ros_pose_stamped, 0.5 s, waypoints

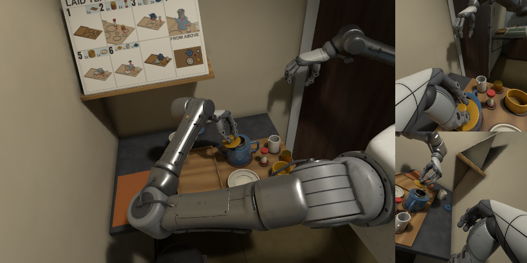R 674 -93 1111, 9 22 -97, 39 89 24, 55, tips 13 15 134, 25 86 135, 7 87 136, -11 87 131. L 550 242 1038, -29 -30 -91, -67 74 -3, 13, tips 16 -34 134, 26 -60 135, 6 -66 135, -11 -46 61. Base. Camera -147 487 1744, 73 -13 -67, -27 -96 -11
right_pose: {position: {x: 0.6740, y: -0.0926, z: 1.1112}, orientation: {x: 0.201, y: 0.972, z: 0.119, w: 0.024}}
right_gripper: {position: 0.0552}
right_thumb: {thumb_x: 0.0127, thumb_y: 0.0151, thumb_z: 0.1343}
right_index: {index_x: 0.0249, index_y: 0.0864, index_z: 0.1354}
right_middle: {middle_x: 0.0065, middle_y: 0.0866, middle_z: 0.1355}
right_ring: {ring_x: -0.0114, ring_y: 0.0874, ring_z: 0.1309}
left_pose: {position: {x: 0.5503, y: 0.2425, z: 1.0383}, orientation: {x: 0.350, y: -0.912, z: 0.089, w: 0.194}}
left_gripper: {position: 0.0126}
left_thumb: {thumb_x: 0.0159, thumb_y: -0.0342, thumb_z: 0.1341}
left_index: {index_x: 0.0258, index_y: -0.0598, index_z: 0.1353}
left_middle: {middle_x: 0.0064, middle_y: -0.0662, middle_z: 0.1349}
left_ring: {ring_x: -0.0107, ring_y: -0.0463, ring_z: 0.0606}
base: {forward: 0.0000, left: 0.0000, turn_left: 0.000}

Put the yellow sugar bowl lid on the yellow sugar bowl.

right_pose: {position: {x: 0.6740, y: -0.0934, z: 1.1112}, orientation: {x: 0.201, y: 0.972, z: 0.120, w: 0.024}}
right_gripper: {position: 0.0550}
right_thumb: {thumb_x: 0.0123, thumb_y: 0.0154, thumb_z: 0.1342}
right_index: {index_x: 0.0249, index_y: 0.0856, index_z: 0.1347}
right_middle: {middle_x: 0.0058, middle_y: 0.0868, middle_z: 0.1355}
right_ring: {ring_x: -0.0114, ring_y: 0.0872, ring_z: 0.1309}
left_pose: {position: {x: 0.4359, y: 0.1075, z: 1.0195}, orientation: {x: 0.060, y: -0.982, z: 0.013, w: 0.177}}
left_gripper: {position: 0.0003}
left_thumb: {thumb_x: 0.0149, thumb_y: -0.0452, thumb_z: 0.1311}
left_index: {index_x: 0.0248, index_y: -0.0558, index_z: 0.1336}
left_middle: {middle_x: 0.0069, middle_y: -0.0606, middle_z: 0.1333}
left_ring: {ring_x: -0.0107, ring_y: -0.0459, ring_z: 0.0603}
base: {forward: 0.0000, left: 0.0001, turn_left: 0.000}
